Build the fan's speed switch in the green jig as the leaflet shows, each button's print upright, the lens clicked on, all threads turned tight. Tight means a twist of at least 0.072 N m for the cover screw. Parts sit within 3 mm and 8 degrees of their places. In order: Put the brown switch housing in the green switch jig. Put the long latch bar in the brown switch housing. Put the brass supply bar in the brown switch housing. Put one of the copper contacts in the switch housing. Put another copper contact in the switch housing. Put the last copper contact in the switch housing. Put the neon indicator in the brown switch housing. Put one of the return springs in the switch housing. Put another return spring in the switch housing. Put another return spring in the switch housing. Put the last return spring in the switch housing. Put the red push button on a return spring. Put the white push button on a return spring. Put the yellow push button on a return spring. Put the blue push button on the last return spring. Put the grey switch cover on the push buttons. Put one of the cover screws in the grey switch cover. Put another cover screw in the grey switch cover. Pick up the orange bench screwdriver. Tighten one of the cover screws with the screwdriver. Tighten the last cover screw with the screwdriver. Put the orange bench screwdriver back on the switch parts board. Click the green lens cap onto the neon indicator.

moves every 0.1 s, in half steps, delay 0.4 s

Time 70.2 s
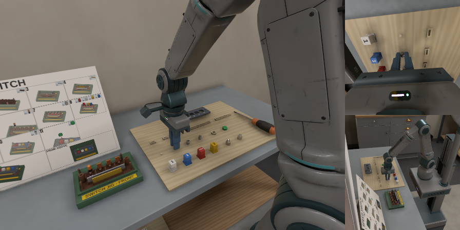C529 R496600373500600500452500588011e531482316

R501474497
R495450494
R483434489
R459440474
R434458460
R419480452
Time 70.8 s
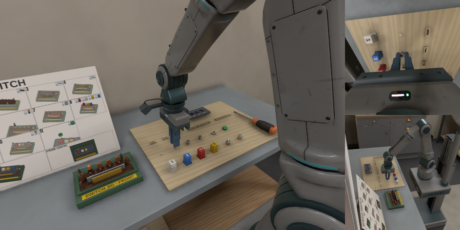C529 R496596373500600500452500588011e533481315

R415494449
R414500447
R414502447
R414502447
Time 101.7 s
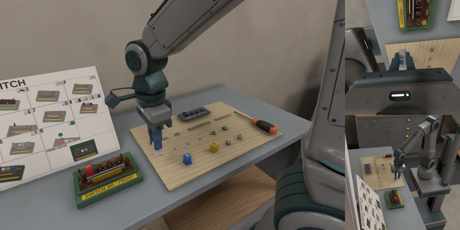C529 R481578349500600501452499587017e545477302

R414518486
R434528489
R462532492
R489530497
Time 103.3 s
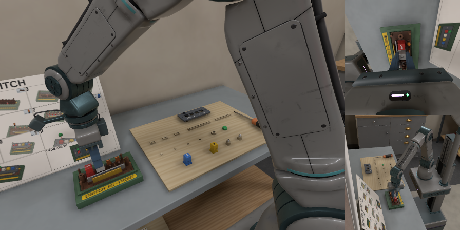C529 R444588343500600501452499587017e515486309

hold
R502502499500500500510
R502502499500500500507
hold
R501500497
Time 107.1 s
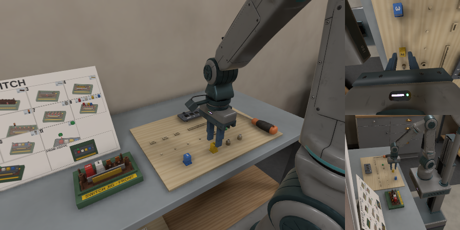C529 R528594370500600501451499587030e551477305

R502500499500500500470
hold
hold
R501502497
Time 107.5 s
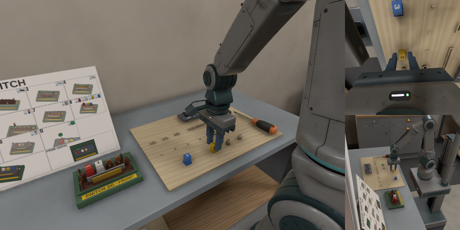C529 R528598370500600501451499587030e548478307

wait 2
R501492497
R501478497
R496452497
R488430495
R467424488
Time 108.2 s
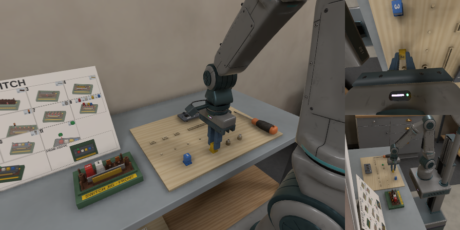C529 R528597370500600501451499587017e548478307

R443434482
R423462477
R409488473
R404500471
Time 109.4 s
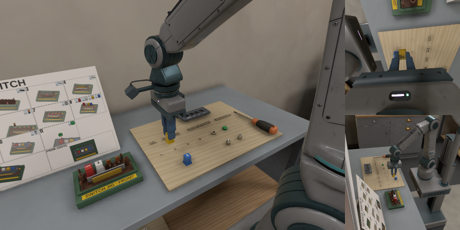C529 R490578358500600501452499587017e546477303

R407506472
R420518476
R438528480
R464532487
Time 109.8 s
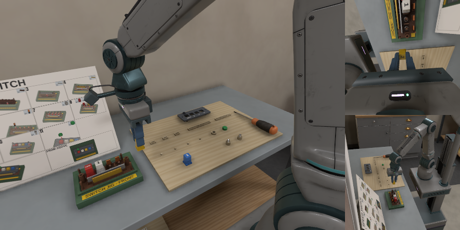C529 R469578352500600500452500587017e535479306

R490530494
R502518499
hold
hold
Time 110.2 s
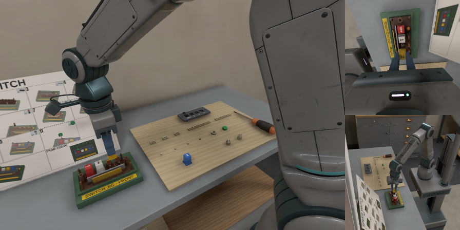C529 R451581346500600500451500587017e522483309

hold
R504506498
R503510496
R503512496
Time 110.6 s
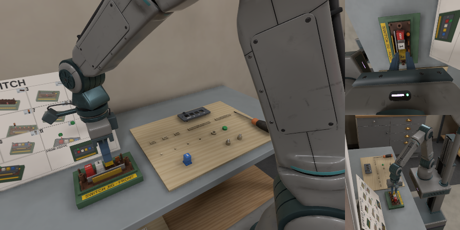C529 R449585346500600500451499587017e520484310

R501512497
R502512499
R502512499
R502508499
hold
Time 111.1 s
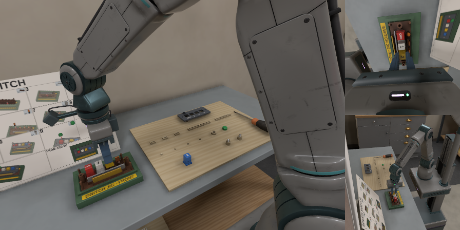C529 R450587346500600500451499587017e519484310

hold
R501500497500500500510
R501500497500500500507
hold
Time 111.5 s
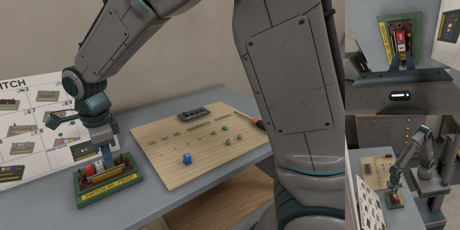C529 R450589346500600500451499587017e518485310

hold
hold
R502502499
hold
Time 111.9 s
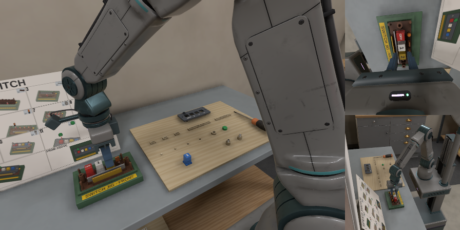C529 R450589346500600500451500587024e518485310

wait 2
R501482497
R506466499
R536468504
R569480512500500500506
R591490516
R601496518
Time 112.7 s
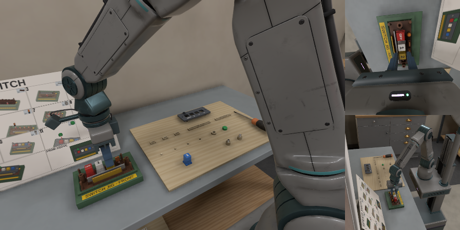C529 R450588346500600500451500587024e519485310

R605502516
R605502516
R606500517
R605504516
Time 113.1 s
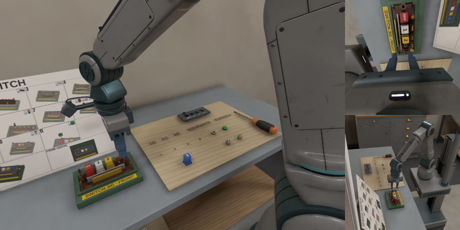C529 R462583348499600500451499587030e530481308

R602514515
R593528515
R566542511
R534546505
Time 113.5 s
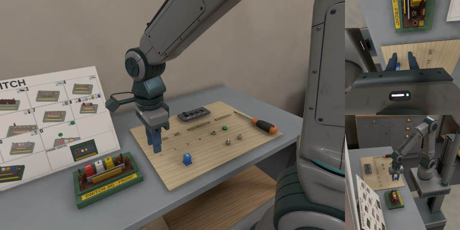C529 R485583353499600500451499587030e544478303

R512532501
hold
hold
hold
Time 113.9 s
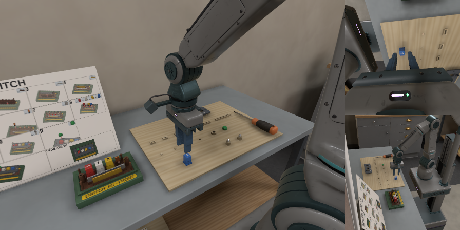C529 R504588356499600500452499587030e551477301

R500508500
R503516501
R502526499501502502500
R501528497
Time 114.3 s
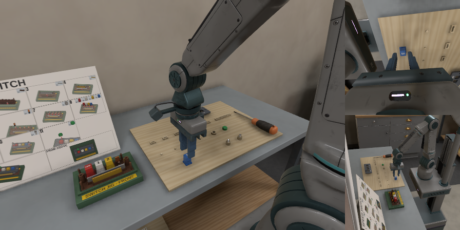C529 R505592357500600500451500587030e549477302

R501520497
hold
hold
R502500499502500499470
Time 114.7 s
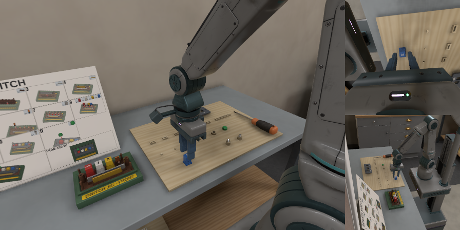C529 R505595357499600501452499588030e547477304

hold
hold
hold
hold
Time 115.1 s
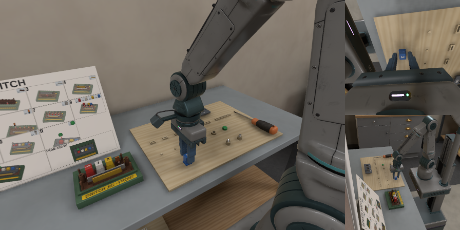C529 R505597357499600501452499588030e545478305

hold
R501492497
R499478498
R496450497
R487428497
R465424493
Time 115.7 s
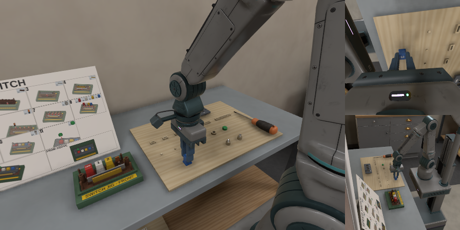C529 R505597357500600501452498588017e545478305

R440436488
R417464487497500499500
R404488484
R398500485
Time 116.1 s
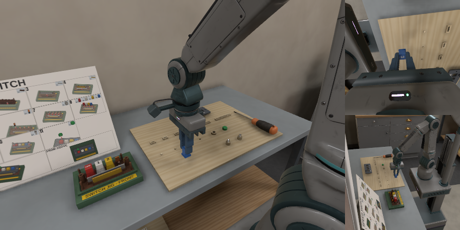C529 R504587357499600502452498588017e551477300

R397502483
R399502482
R400506484e424518523
R414518486e427520520
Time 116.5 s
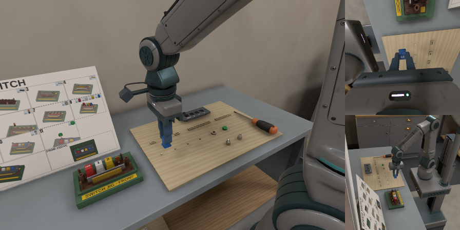C529 R487578354500600500452500588017e547477302

R433528487e437522517
R463532494
R490530498
R502518499
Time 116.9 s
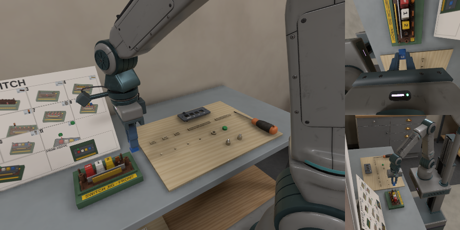C529 R465578351500600500452500588017e532480307

hold
hold
hold
R504506498500498500500
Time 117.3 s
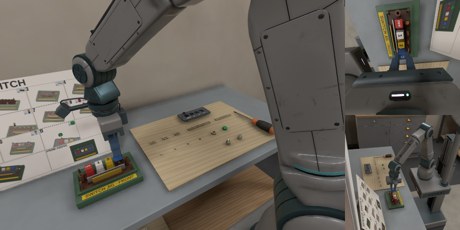C529 R455585349500600500452500588017e523483309

R503512496
R501514497
R501512497
R502512499
R502512499
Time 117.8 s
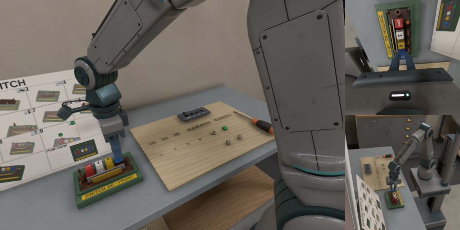C529 R456586349499600500452499588017e523483310

hold
R502502499502500499500
hold
hold
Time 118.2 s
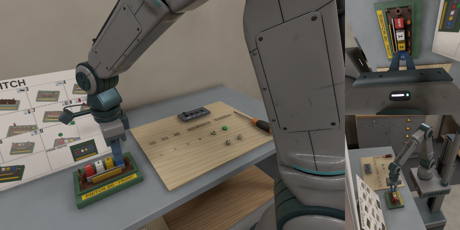C529 R456588349500600500451500587017e522484310

hold
hold
R502502499500500500510
R502502499500500500507
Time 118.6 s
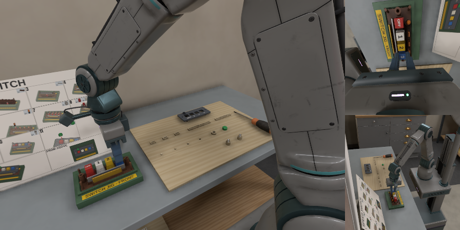C529 R455589349500600501451499587017e522484310

R501500497
hold
hold
hold
R502484499
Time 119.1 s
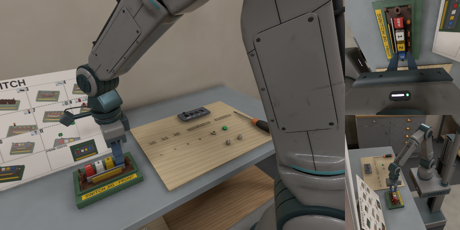C529 R456589349500600501451499587024e521484310

R505468502
R524468526
R543478552500500500540
R557490572500500500540
R565498579500500500540
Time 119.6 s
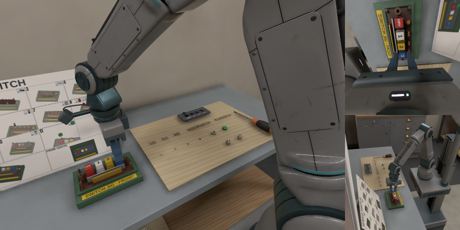C529 R456587349500600501451499587024e522484310

R568502580500500500513
R567500582
R567500582
R568502580
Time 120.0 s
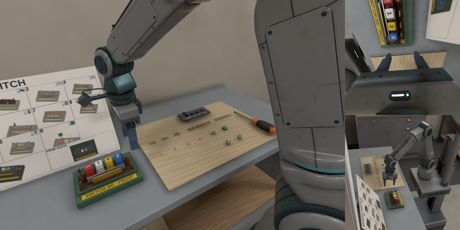C529 R465583362500600501451499587073e527482311

R568502580
R566500581
R566502581
R567500582501500502500
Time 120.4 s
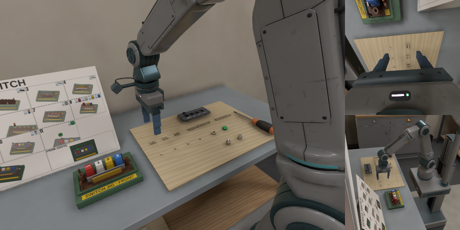C529 R479583380500600500451500587076e529483317

R567500582e493520551
R566502581
R566502581
R566506581
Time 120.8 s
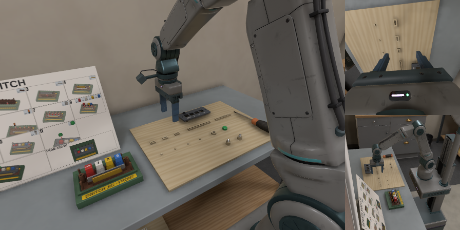C529 R494583398500600500451500587076e530485324

R564524575
R554544565
R535554542
R519552519
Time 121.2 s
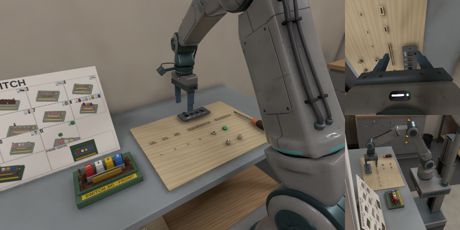C529 R508583416499600500451499587076e531489335

R506532503
hold
hold
hold
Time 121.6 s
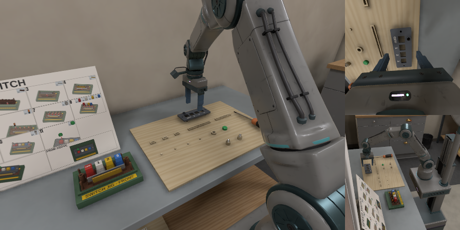C529 R517592429499600500451499587076e531495347

R498510496
R498518496
R499528498
R502530499
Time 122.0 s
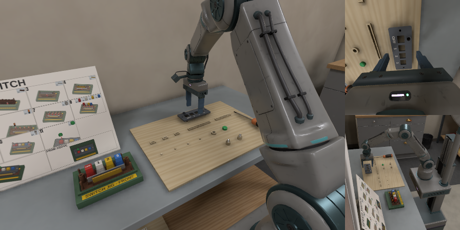C529 R518594429499600501451499587076e531497349

R501520497
R501508497
hold
R502500499500500500460
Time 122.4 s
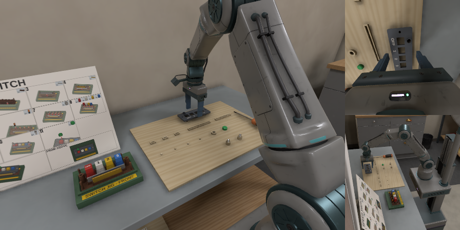C529 R517599429500600501451499587076e531497350

R502500499500500500460
R501500497502502499460
R501500497502500499490
R501500497500500500490
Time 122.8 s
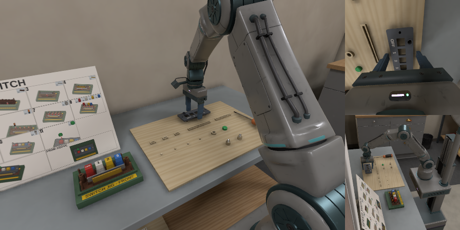C529 R517600429499600501451499587070e530498351

R502502499500500500490
hold
hold
hold
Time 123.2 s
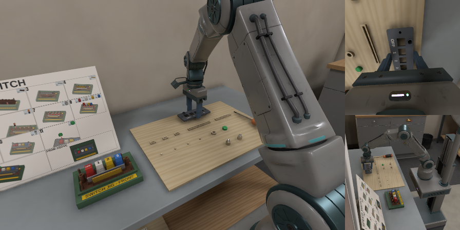C529 R517600429500600501451499587059e530498351

hold
R501490497
R501476497
R496448493e494490485
R488428486
R469428462
R454446441
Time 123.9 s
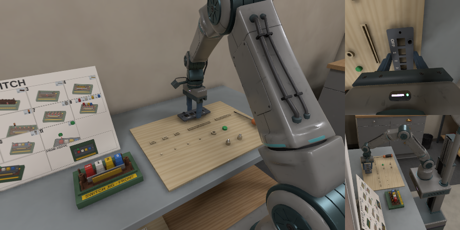C529 R518600429500600501451499587059e530498350

R439472426
R434492419
R433500418
R432500416498500501500
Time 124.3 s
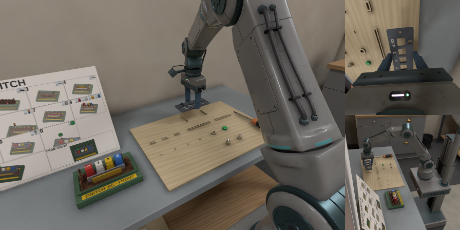C529 R514587425500600502451499587059e531493343

R431500419
R431502419
R433500418
R432500416
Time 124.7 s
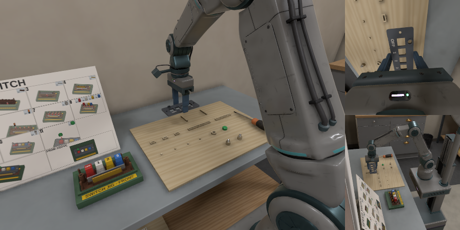C529 R500583408500600502451499587059e530487331

R433500418
R431502419
R433502418
R432502416e475504477
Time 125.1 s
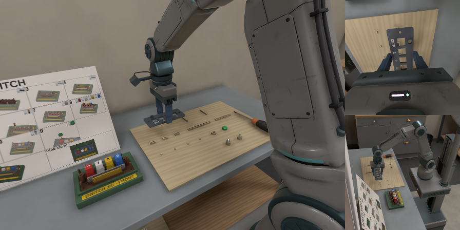C529 R485583391500600501452499587059e529484322

R433500418
R431500419
R431502419
R435504421
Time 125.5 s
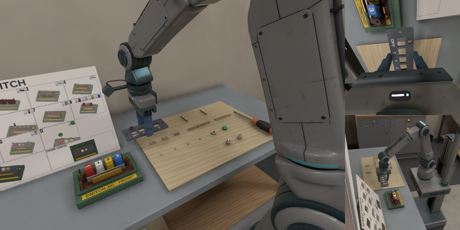C529 R470583373499600501452499587059e527483316

R447508433
R462512452
R480510474
hold
